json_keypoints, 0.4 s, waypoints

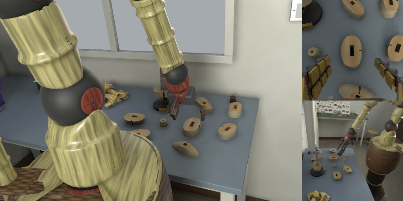R 495 -200 103, 47 -10 -88, -24 -97 -2, 99. Base. Camera -430 -268 692, 86 20 -48, 16 -98 -11
{"arm": {"points": [439.2, -188.8, 208.8, 509.1, -142.5, 104.4, 481.0, -258.0, 102.0]}, "base": [0.0, 0.0, 0.000]}

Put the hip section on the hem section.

{"arm": {"points": [473.8, -187.4, 155.8, 545.9, -144.7, 51.4, 513.0, -258.9, 49.5]}, "base": [0.2, -0.1, 0.000]}
